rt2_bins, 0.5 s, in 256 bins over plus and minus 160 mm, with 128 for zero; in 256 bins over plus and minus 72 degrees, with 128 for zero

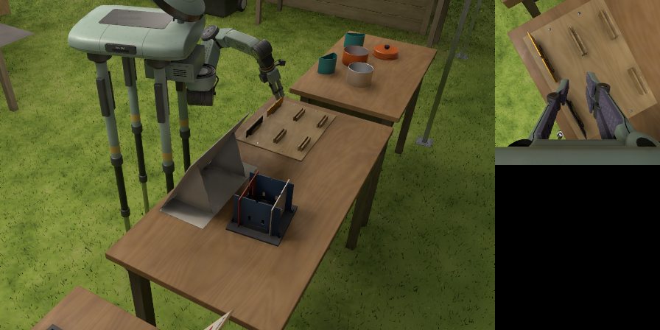R 539 164 168, 30 26 -92, 66 -75 0, 30. Base. Camera 662 -1733 1183, -10 79 -60, 99 15 3

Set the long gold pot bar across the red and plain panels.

0 115 209 84 129 126 171 191 128 128 128
